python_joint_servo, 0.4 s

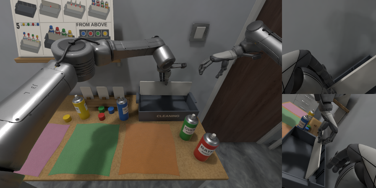R joints 75 63 -47 55 123 -87 -64, 735 -401 223, 5 17 -98, 25 95 17, 79, tips 11 3 134, 25 98 136, 6 99 135, -11 99 131. L joints 101 20 -84 60 -107 59 -114, 735 -154 168, 4 -13 -99, -99 9 -6, 0, tips 17 -43 133, 23 -58 134, 7 -58 134, -11 -56 130. Torso joints 604. Base. Head 0 38. Camera 143 -3 545, 78 0 -62, 0 -100 0
right.servo_j([1.303, 1.092, -0.825, 0.951, 2.142, -1.523, -1.116])
right.gripper.move(0.079)
right.move_thumb(0.011, 0.003, 0.134)
right.move_index(0.025, 0.098, 0.136)
right.move_middle(0.006, 0.099, 0.135)
right.move_ring(-0.011, 0.099, 0.131)
left.servo_j([1.762, 0.343, -1.470, 1.045, -1.875, 1.030, -1.984])
left.gripper.move(0.000)
left.move_thumb(0.017, -0.043, 0.133)
left.move_index(0.023, -0.058, 0.134)
left.move_middle(0.007, -0.058, 0.134)
left.move_ring(-0.011, -0.056, 0.130)
torso.move(0.604)
base.move(0.000, 0.000, 0.000)
head.move(0.002, 0.663)

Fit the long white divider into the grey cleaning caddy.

right.gripper.move(0.080)
right.move_thumb(0.010, 0.003, 0.134)
right.move_index(0.025, 0.099, 0.136)
right.move_ring(-0.011, 0.100, 0.131)
left.servo_j([1.753, 0.355, -1.470, 1.065, -1.884, 1.012, -1.963])
left.move_thumb(0.011, -0.073, 0.118)
left.move_index(0.021, -0.039, 0.125)
left.move_middle(0.006, -0.052, 0.131)
left.move_ring(-0.011, -0.053, 0.128)
head.move(0.001, 0.663)
